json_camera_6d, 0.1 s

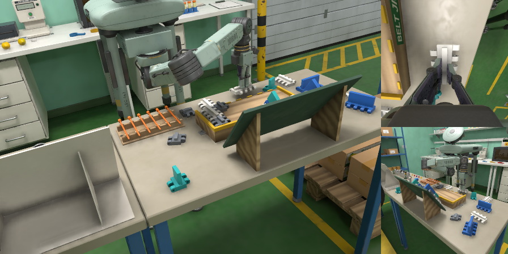R 229 -192 1386, 11 85 51, -50 -40 77, 11. Base. Camera 1462, -10 -86 -51
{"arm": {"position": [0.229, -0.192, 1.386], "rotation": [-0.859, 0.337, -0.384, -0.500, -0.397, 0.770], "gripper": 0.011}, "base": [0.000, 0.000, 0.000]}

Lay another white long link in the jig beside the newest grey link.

{"arm": {"position": [0.215, -0.199, 1.340], "rotation": [-0.759, 0.400, -0.514, -0.643, -0.332, 0.690], "gripper": 0.000}, "base": [0.000, 0.000, 0.000]}
